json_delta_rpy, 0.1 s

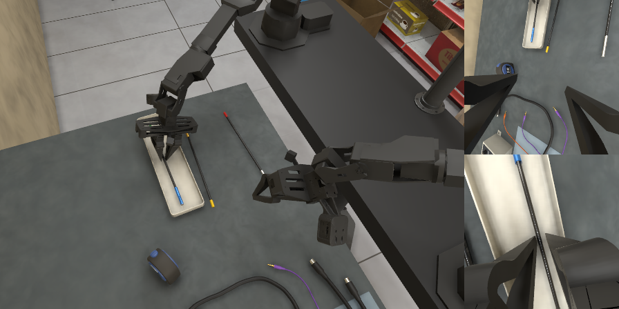R 590 -121 19, 32 23 -92, 94 3 34, 13. L 433 148 167, 49 -29 -82, -85 6 -53, 66. Camera 632 361 737, -25 -49 -84, -92 39 4

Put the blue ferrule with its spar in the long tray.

{"right": {"grip": 0.30}}
